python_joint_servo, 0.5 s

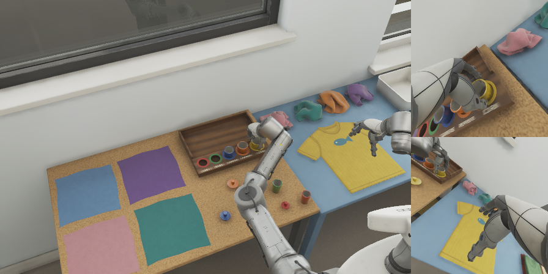R joints 41 71 -13 136 67 -99 58, 549 -331 207, 0 0 -100, 100 0 0, 104, tips 9 -10 133, 25 112 135, 7 113 135, -11 113 131. L joints 77 14 -60 57 41 -72 58, 840 -23 50, 0 0 -100, -100 0 0, 45, tips 14 -20 134, 26 -81 136, 7 -81 135, -12 -46 60. Torso joints 572. Base. Camera -161 619 1338, 64 -25 -73, -38 -93 -2
right.servo_j([0.717, 1.238, -0.224, 2.372, 1.173, -1.736, 1.018])
right.gripper.move(0.104)
right.move_thumb(0.009, -0.010, 0.133)
right.move_index(0.025, 0.112, 0.135)
right.move_middle(0.007, 0.113, 0.135)
right.move_ring(-0.011, 0.113, 0.131)
left.servo_j([1.342, 0.249, -1.049, 1.000, 0.710, -1.260, 1.017])
left.gripper.move(0.045)
left.move_thumb(0.014, -0.020, 0.134)
left.move_index(0.026, -0.081, 0.136)
left.move_middle(0.007, -0.081, 0.135)
left.move_ring(-0.012, -0.046, 0.060)
torso.move(0.572)
base.move(0.000, 0.000, 0.000)

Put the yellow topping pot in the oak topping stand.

right.servo_j([0.718, 1.239, -0.223, 2.373, 1.174, -1.736, 1.018])
left.servo_j([1.341, 0.250, -1.049, 1.004, 0.708, -1.263, 1.019])
left.gripper.move(0.060)
left.move_thumb(0.012, -0.012, 0.134)
left.move_index(0.026, -0.090, 0.136)
left.move_middle(0.007, -0.090, 0.135)
left.move_ring(-0.012, -0.045, 0.063)
